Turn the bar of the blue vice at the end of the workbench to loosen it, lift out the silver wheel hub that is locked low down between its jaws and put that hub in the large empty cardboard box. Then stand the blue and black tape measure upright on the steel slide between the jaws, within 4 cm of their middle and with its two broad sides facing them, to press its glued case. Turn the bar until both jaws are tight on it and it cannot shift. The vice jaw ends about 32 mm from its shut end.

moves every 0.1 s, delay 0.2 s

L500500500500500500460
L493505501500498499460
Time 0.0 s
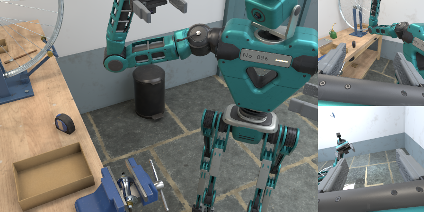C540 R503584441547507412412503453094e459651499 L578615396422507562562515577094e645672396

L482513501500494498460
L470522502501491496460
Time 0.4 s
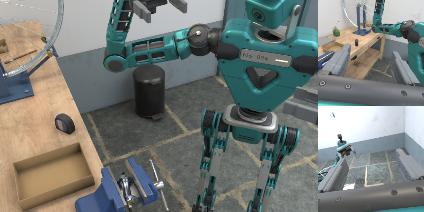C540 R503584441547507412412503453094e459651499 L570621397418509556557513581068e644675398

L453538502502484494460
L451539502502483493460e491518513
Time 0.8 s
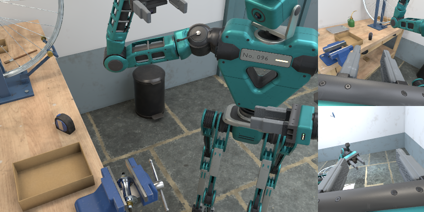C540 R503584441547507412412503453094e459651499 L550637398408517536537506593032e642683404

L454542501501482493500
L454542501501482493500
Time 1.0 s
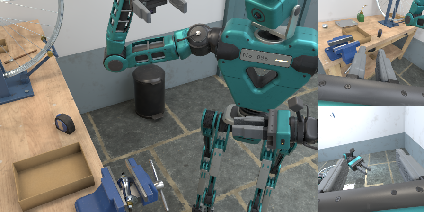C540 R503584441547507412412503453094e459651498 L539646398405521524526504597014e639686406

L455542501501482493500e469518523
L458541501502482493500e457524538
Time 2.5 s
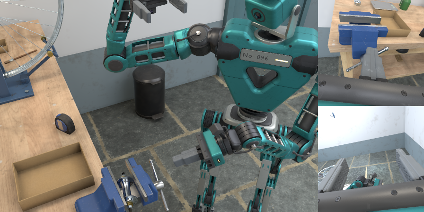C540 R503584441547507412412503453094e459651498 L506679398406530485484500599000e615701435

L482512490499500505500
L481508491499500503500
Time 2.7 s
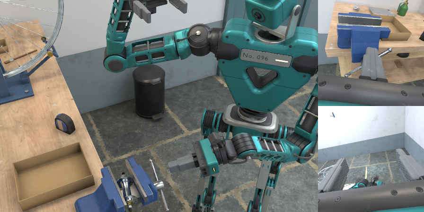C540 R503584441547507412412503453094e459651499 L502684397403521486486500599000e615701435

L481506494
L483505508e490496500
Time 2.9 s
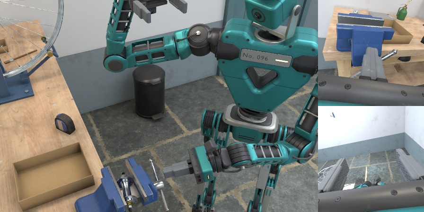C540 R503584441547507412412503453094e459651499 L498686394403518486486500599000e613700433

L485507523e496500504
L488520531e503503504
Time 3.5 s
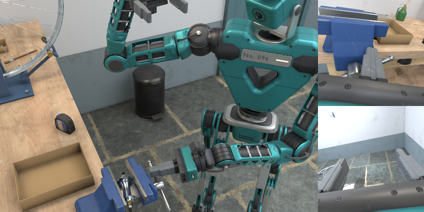C540 R503585440547507412412503453094e459652498 L489695403402515484484501599000e612700435

R491532471511509497500 L521539467e521492467
R491535468511510498500 L523512454e520485461
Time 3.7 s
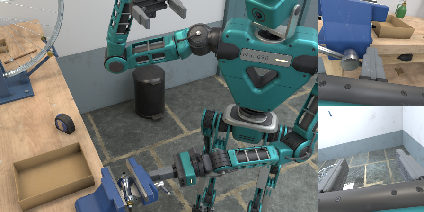C540 R502589436543512410410507458094e459653499 L490704404402514485485501599000e615700432

R491535469511510498500 L522490452e517484466
R491536469512511498500 L519471455e512489478
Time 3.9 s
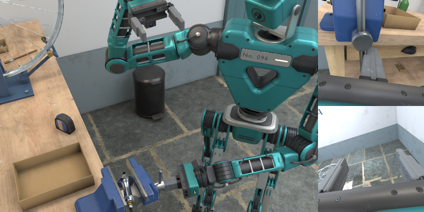C540 R500597429537519409407512465094e460655501 L494709398402515487487500599000e619697424

R492536467513512498500 L513455464
R492535470512513498500 L498449496e489502509
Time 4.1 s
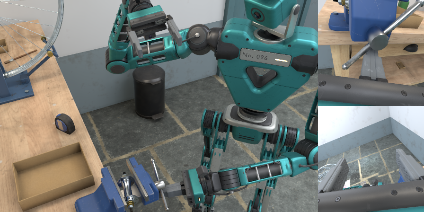C540 R497605423530526408405517474094e459654502 L498707391402518488488501599000e622695419

R490535475512515499500 L488452519e475510529
R491534476512515499500 L481466533e469513541
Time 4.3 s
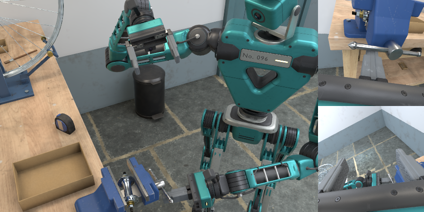C540 R496613415522535409403520485094e459652504 L500699386403519487486500599000e621696421

R492532478511515500500 L479485541e476510536
R492531480510516500500 L483512541e493508523
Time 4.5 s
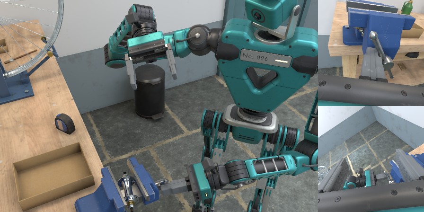C540 R493621410512543410402522498094e458649502 L496690391403519486486500599000e614699429

R492530482510517500500 L485530541e503506512
R492528486510517500500 L493544528e508506507
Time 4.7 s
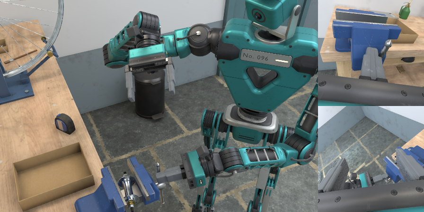C540 R492628405502550414403522511094e459650496 L494690397403518483483501599000e612700434

R492526487510516501500 L504551507502503499500e511505501
R493526485510516501500 L514547483e517499482
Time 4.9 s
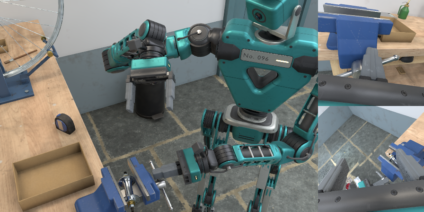C540 R490634401491557418405520525094e460651488 L491696404403516484484501599000e613701436

R493526486509517501500 L520540466e523490462
R494525486509517502500 L523512452e522483456
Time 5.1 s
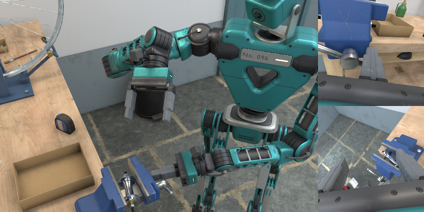C540 R489640398481562424409517538094e461651481 L492704404402514485485501599000e617701433

R494525487510517502500e508494475 L522491452e518483464
R494526487510517501500e505487480 L519472455e512489479
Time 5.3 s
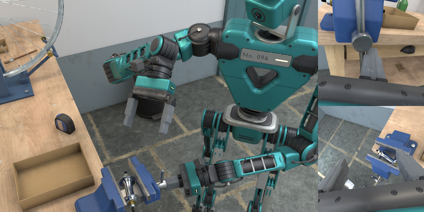C540 R487646395471567432415514551094e464652475 L495709398402515488488501599000e621698424

R494526486509517501500e505486482 L512455466
R492528489508517500500e506488484 L498449497e486506515
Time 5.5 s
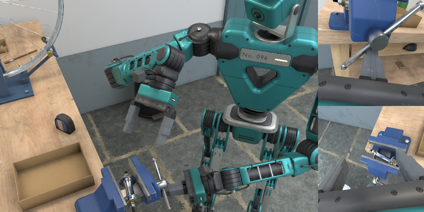C540 R485651393461572442422509562094e465649470 L499707391402518488488501599000e624696419

R488530492506517499500e505490487 L489451516e473512533
R486531493505517498500e504492491 L484462525e472510534
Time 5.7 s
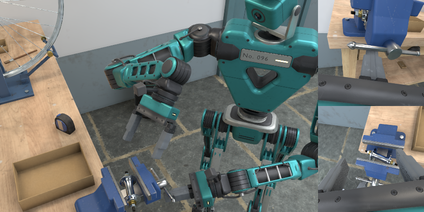C540 R484657390454575452431504572094e466647466 L501699387403520488488500599000e622697421

R485531494504517497500e503494493 L484481529
R486526495502513497500e502494495 L489495523
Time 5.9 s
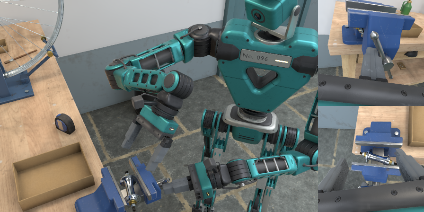C540 R481664388449577462441501581094e467645464 L498689391403518486486500599000e615699429

R490518497501509498500 L491498520
R494509500500505499500 L495498513
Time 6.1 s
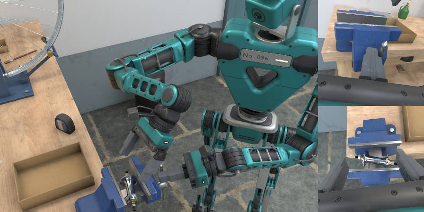C540 R478671386447580471452500588094e468644462 L496688396403519485485501599000e613700433

L498498506
R501500500
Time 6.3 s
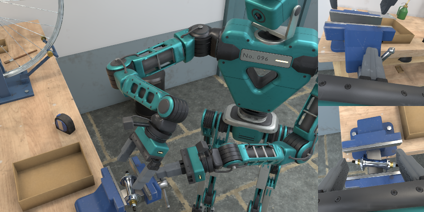C540 R475674386446580475457500590094e468644462 L494688400403518485485501599000e612701435

hold
R500501500501500499500
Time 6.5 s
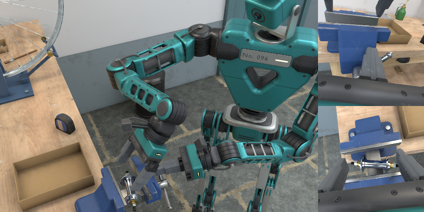C540 R475674386446580475458500591094e468644462 L494688400403517486486500599000e612701435

R499505500503500495500
R499509500504500490500
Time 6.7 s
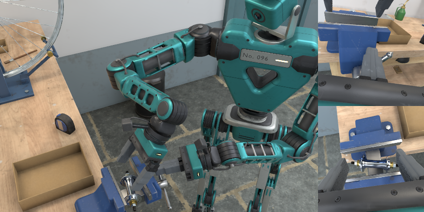C540 R475674386446580475457500590094e468644462 L494688400402517486486500599000e612701435

R498513500506500487500
R498515500507500486500
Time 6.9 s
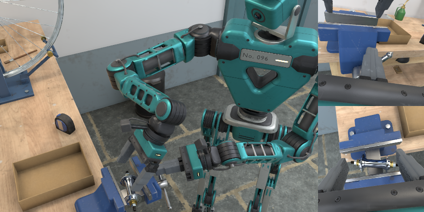C540 R475676386450584477457500591094e468645462 L494688400402517486486500599000e612701435

R498517499506500488500
R499518500504500492500
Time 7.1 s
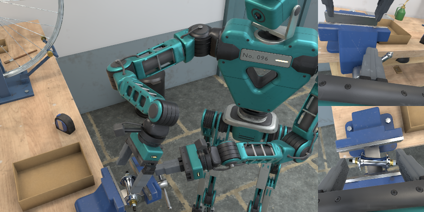C540 R475679386459589481458500591094e468646462 L494688400402517486486500599000e612701435

R500518500
R500516500500500499460
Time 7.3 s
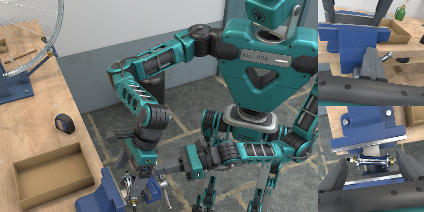C540 R474683386467593485458500591094e468647462 L494688400402517486486500599000e612701435

R499511501500500500460
R499504500500500500460
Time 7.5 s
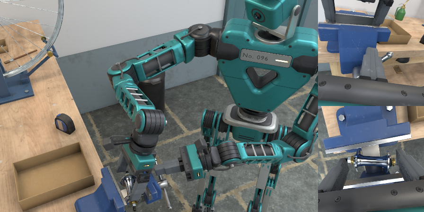C540 R475687386469594486457500591094e468648463 L494688400402517486486500599000e612701435

R500501500500500500460
R501500500500500500460
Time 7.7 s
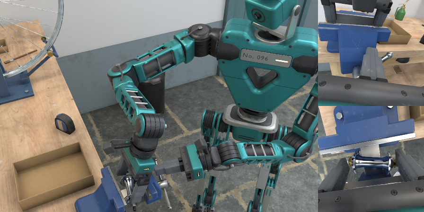C540 R474689386469594486458500591082e468649463 L494688400402517486486500599000e612701435

R501502500500500500460
R500502500500500500490
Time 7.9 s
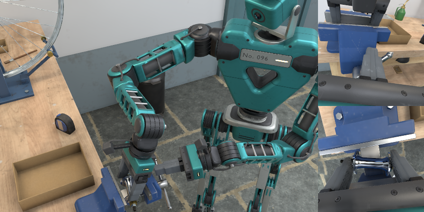C540 R474688386469594485457500591068e468649463 L494687400402517486486500599000e612700435

R500502500500500500490
R500503500500500500490
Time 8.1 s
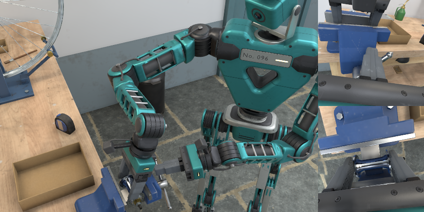C540 R474688386469594485458500591068e468649463 L494688400402517486486500599000e612701435

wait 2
R497497499
R495489498499500501500
R496477498497500506500
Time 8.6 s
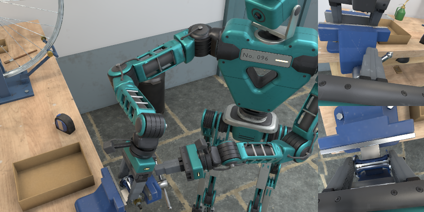C540 R474688386469594485457500591068e468649463 L494688400402517486486500599000e612701435

R500467500495500510500
R502463501493500514500
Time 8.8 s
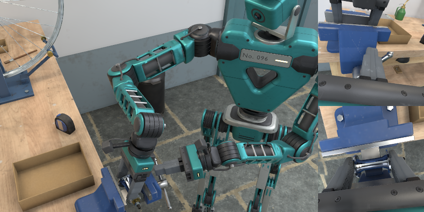C540 R473685385467593485458500591068e468647462 L494688400403517486486500599000e612701435

R501463502492500516500
R493464505491499517500e494483507
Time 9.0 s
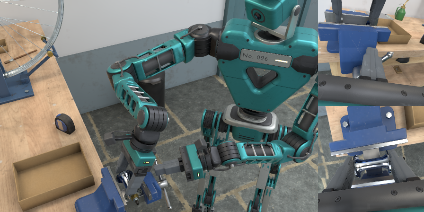C540 R473677385459589480458500591068e468644462 L494688400402517486486500599000e612701435

R482468509492496517500e488481519
R465481515494494512500e482486535
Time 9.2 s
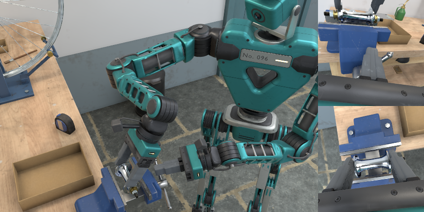C540 R473669386448582475457500590068e467641464 L494688400402517486486500599000e612701435

R453495519497492505500
R447502521499491502500
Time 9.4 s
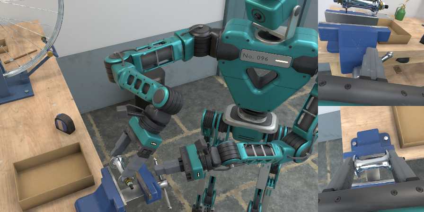C540 R468663388439573468453500589068e463637471 L494687400402517486486500599000e612701435

R447504521499491502500
R448509520499491502500
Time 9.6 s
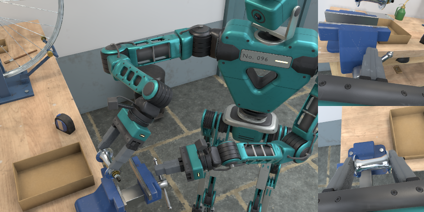C540 R457663393440571463448500585068e459638482 L494688400402517486486500599000e612701435

R449515520499492501500
R451520519500493500500
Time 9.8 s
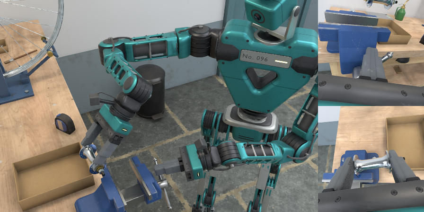C540 R445664398441570459442500582068e457638493 L494687400402517486486500599000e612701435

R454524518500493500500
R458525516501493499500
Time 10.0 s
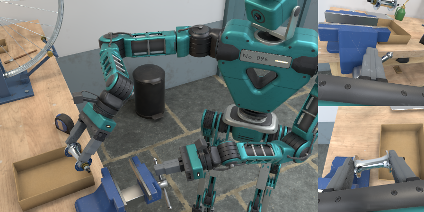C540 R434669402444569455437500578068e457639501 L494688400402517486486500599000e612701435

R462523515501494499500
R471517511
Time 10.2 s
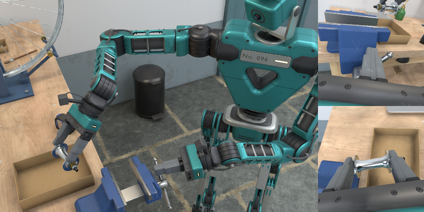C540 R424674406447570452433500574068e457639507 L494688400402517486486500599000e612701435

R481512508500498500500
R491505504
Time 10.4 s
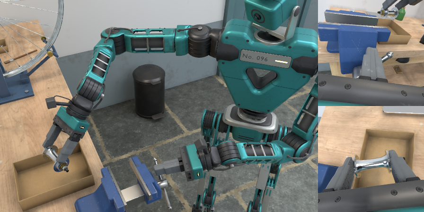C540 R416679409449571451430500572068e458639509 L494688400402517486486500599000e612701435

hold
hold
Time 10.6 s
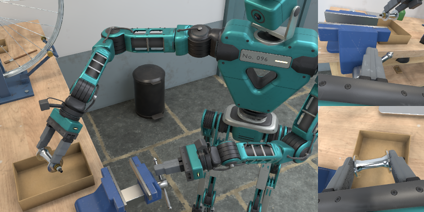C540 R412681411450571450429500571068e458639510 L494688400402517486486500599000e612701435

R501499499
R500501500
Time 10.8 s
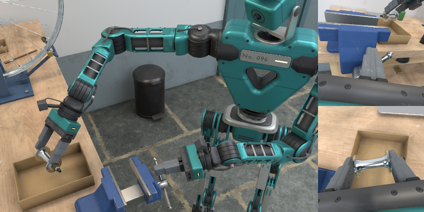C540 R412681411450571450429500571068e458639509 L494688400402517486486500599000e612701435

R500510500
R500519501
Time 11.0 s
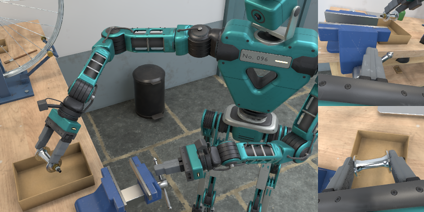C540 R412681410450571450429500571068e458639509 L494688400402517486486500599000e612701435

R501526501
R501528501
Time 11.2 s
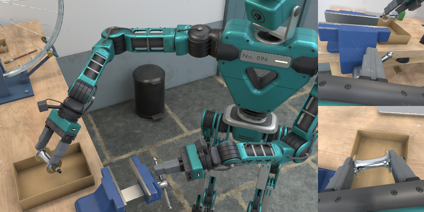C540 R412685410450571450429500571068e458640509 L494688400402517486486500599000e612701435

R500523501
R500515501
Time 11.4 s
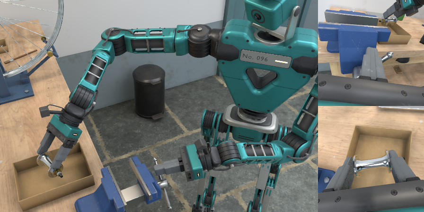C540 R412691411450571450429500571068e458641509 L494688400402517486486500599000e612701435

R501511500
R501509500500499500513
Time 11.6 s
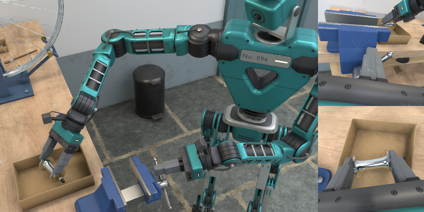C540 R412695411450571450429500571068e458642508 L494688400402517486486500599000e612701435

R500506500
hold
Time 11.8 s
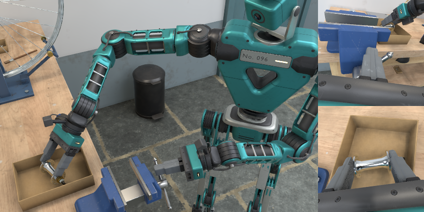C540 R412698411450571450429500571068e458643508 L494688400402517486486500599000e612701435

hold
hold
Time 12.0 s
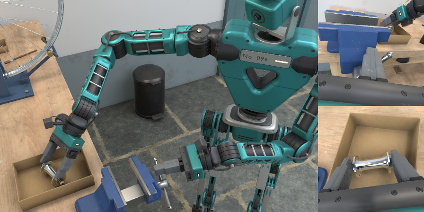C540 R412699411450571449429500570081e458643508 L494688400402517486486500599000e612701435

hold
R504491504500501500513
R507480507
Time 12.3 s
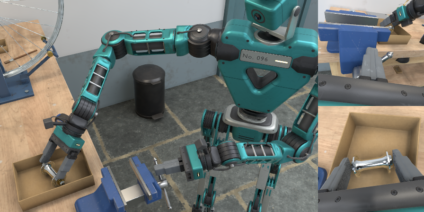C540 R412699411450571449429500570081e458643508 L494688400402517486486500599000e612701435

R507468508500500500500
R505461511501499500500
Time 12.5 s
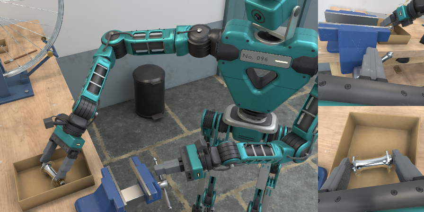C540 R413696412450571450429500571083e458641510 L494688400402517486486500599000e612701435

R503465525501497499500
R501474540501496499500
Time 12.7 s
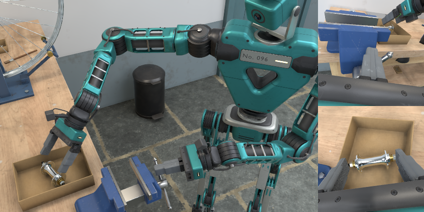C540 R415688414450571450429500571094e458639514 L494688400402517486486500599000e612701435

R498484549501495499500
R496494552502494498500 L500500500
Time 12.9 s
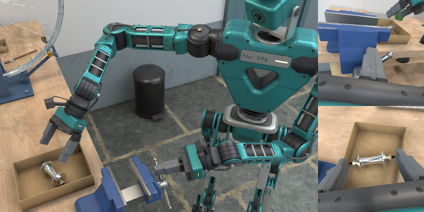C540 R415681421452571449428500569094e460635522 L494688400402517486486500599000e612701435

R496500554503494497500
R496504555504494497500e521486537
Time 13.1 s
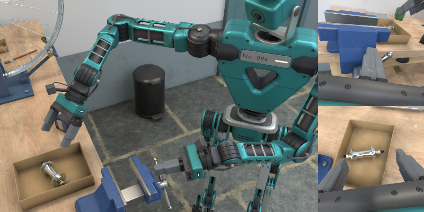C540 R415678432454572448425500566094e464631532 L494688400402517486486500599000e612701435

R496508555506494496500e521491533
R496512554506494495500e518493525
